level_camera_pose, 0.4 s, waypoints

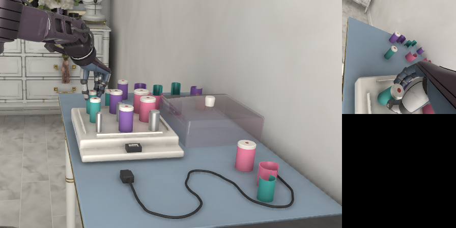R -191 325 1170, 0 100 1, 49 -1 87, 29, tips 13 18 104, 20 60 105, 5 59 105, -8 35 47, -18 35 43. Base. Camera 418, 2 30 95, 100 -7 0
R452581543500600501549499587029t500500500i500500500m500500500r500500500l500500500 B500500500

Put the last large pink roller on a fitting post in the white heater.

R452570543500600501549499587036t500497500i500503500m500504500r500499506l500498505
